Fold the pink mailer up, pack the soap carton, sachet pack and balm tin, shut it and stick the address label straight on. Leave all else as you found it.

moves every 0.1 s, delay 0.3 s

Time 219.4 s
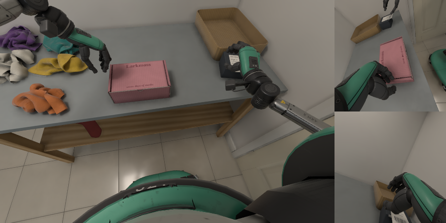C560 R568590358488558581509420559035t515522625i521572626m504572626r487572622l473574609e617569235 L441590345490598482415482451015t515468624i521438626m504438626r488437622l473435609e393537266

R525519488508507493500
R509507496
hold
hold
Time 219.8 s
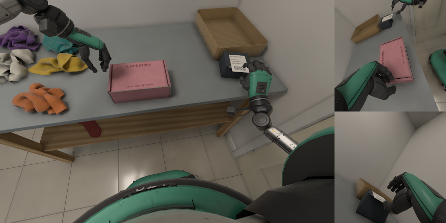C560 R583600351507543590504410543035t515522625i521572626m504572626r487572622l473574609e611575224 L441590345490598482415482450015t515468624i521438626m504438626r488437622l473435609e393537266

hold
hold
hold
R501501500501500500500 L500500499
hold
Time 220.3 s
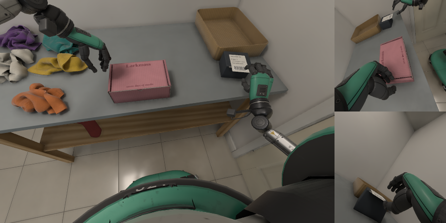C560 R584601351508543590504410543035t515522625i521572626m504572626r487572622l473574609e610576223 L441590345490598482415482450015t515468624i521438626m504438626r488437622l473435609e393537266

R500500500500500500500
hold
hold
R501504510
R502508520
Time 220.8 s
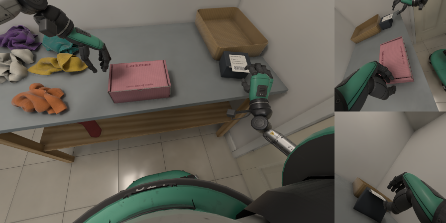C560 R584601351508542590504409542035t515522625i521572626m504572626r487572622l473574609e611576224 L441590345490598482415482450015t515468624i521438626m504438626r488437622l473435609e393537266

R502510522
R502509519
R502508516
R501506514
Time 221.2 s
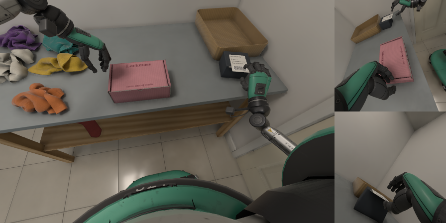C560 R585603357508542590504409542035t515522625i521572626m504572626r487572622l473574609e609579230 L441590345490598482415482450015t515468624i521438626m504438626r488437622l473435609e393537266

R501503508
R500501503
R500500500
hold
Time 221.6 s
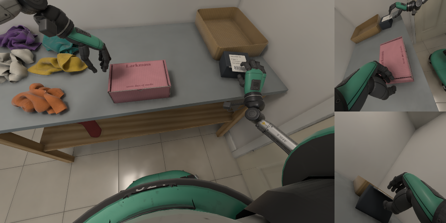C560 R585606364508542590504409542035t515522625i521572626m504572626r487572622l473574609e608581235 L441590345490598482415482450015t515468624i521438626m504438626r488437622l473435609e393537266

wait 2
Rt500507500i500494500m500494500r500495500l500495500
hold
Rt500507500i500494500m500494500r500495500l500495500
Rt500506500i500494500m500494500r500495500l500495500
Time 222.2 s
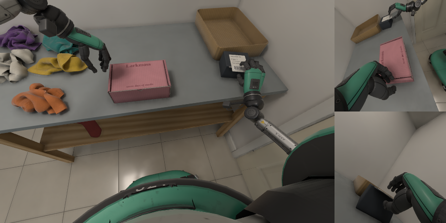C560 R585607364508542590504409542033t515523625i521571626m504571626r487571622l472573609e608581235 L441590345490598482415482450015t515468624i521438626m504438626r488437622l473435609e393537266

Rt500506500i500494500m500494500r500495500l500495500
Rt500506500i500494500m500494500r500495500l500495500
Rt500506499i500494499m500493499r500495500l500495500
Rt500506499i500494499m500494499r500495500l500495500
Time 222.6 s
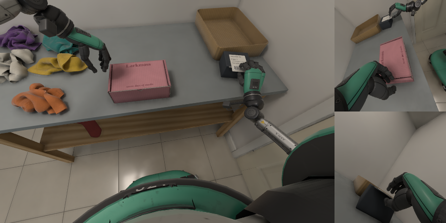C560 R585607364508542590504409542016t515532625i521563626m504562626r487564622l472566609e608581235 L441590345490598482415482450015t515468624i521438626m504438626r488437622l473435609e393537266

Rt500506500i500495500m500494500r500495500l500495500
Rt500504500i500496500m500495500r500495500l500495500
Rt500504500i500496500m500498500r500495500l500495500
Rt500504499i500499500r500492500l500493500
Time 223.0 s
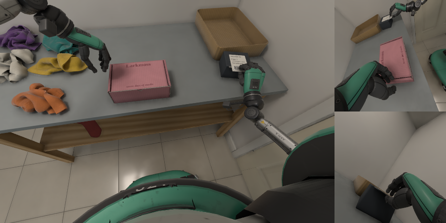C560 R585607364508542590504409542002t515539624i521556625m504555625r487558622l472560609e608581235 L441590345490598482415482450015t515468624i521438626m504438626r488437622l473435609e393537266

Rt501510496i500497498m501497498l500493500
Rt502515494i499494497m501495497
Rt502516494i499493497r501496498
hold
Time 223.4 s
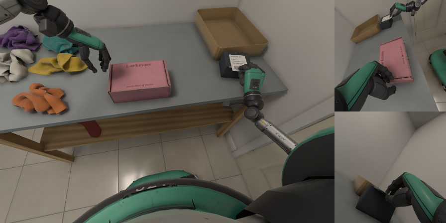C560 R585607364508542590504409542000t515539625i521554625m504554626r487552623l472553609e608581235 L441590345490598482415482450015t515468624i521438626m504438626r488437622l473435609e393537266

Ri500494498r501496498
hold
hold
R500487497t501514495
